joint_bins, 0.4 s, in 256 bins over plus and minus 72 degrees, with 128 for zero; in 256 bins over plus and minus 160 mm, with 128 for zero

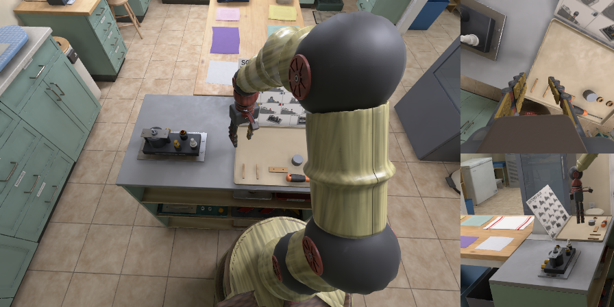R joints 5 0 34 104 1 43 -10, 502 -36 149, 0 1 -100, 8 -100 -1, 53. Torso joints 266. Camera 41 170 862, 49 -17 -86, -32 -95 0

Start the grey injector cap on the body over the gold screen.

151 124 131 134 128 123 74 102 128
